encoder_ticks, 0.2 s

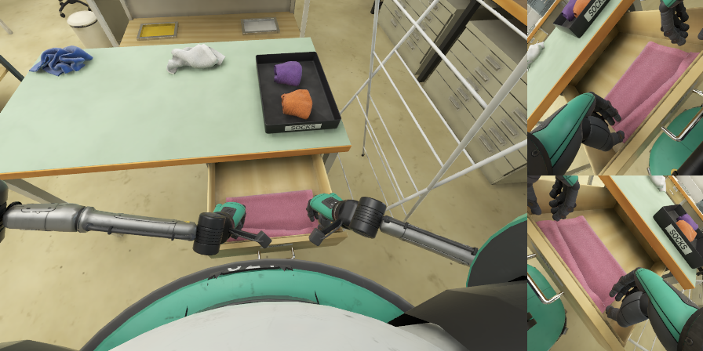R joints -10 57 -39 124 12 -51 40, 273 -185 750, -15 -5 -99, 93 34 -16, 16, tips 15 31 124, 21 63 125, 4 62 125, -13 63 122, -27 65 110. L joints 59 37 -114 117 12 -66 91, 273 46 749, -16 5 -99, -94 28 16, 17, tips 15 -31 125, 21 -62 126, 4 -63 125, -13 -63 122, -27 -64 109. Torso joints 328. Base. Head -6 57. Camera 89 -7 1368, 50 -5 -87, -10 -99 0
1931,2696,1602,3455,2189,1470,2504,16,15,31,124,21,63,125,4,62,125,-13,63,122,-27,65,110,2715,2473,747,3383,2180,1298,3088,17,15,-31,125,21,-62,126,4,-63,125,-13,-63,122,-27,-64,109,328,0,0,2048,1982,2701

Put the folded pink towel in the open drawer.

1935,2697,1603,3456,2195,1468,2501,16,15,31,125,21,62,125,4,62,125,-13,63,121,-27,65,110,2717,2473,749,3382,2183,1299,3086,16,15,-31,125,21,-62,126,4,-63,126,-13,-63,122,-28,-64,110,328,0,0,2048,1982,2700
